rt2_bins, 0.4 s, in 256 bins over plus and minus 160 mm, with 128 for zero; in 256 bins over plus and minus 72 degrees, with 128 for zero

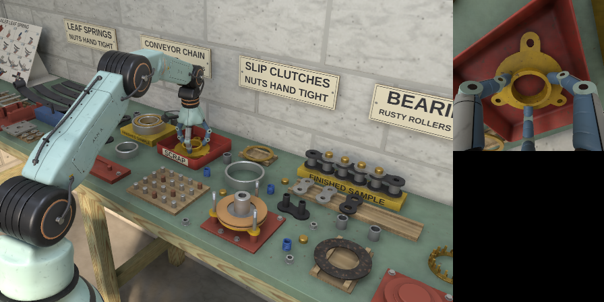R 608 143 26, 0 0 -100, 89 46 0, 64, tips 0 -39 146, 36 21 146, -35 20 146. Base. Camera -337 -685 707, 71 51 -49, 59 -81 0

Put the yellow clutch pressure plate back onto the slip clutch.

0 128 128 148 128 128 128 165 128 128 128 128 128 128 128 128 128 128 128 128
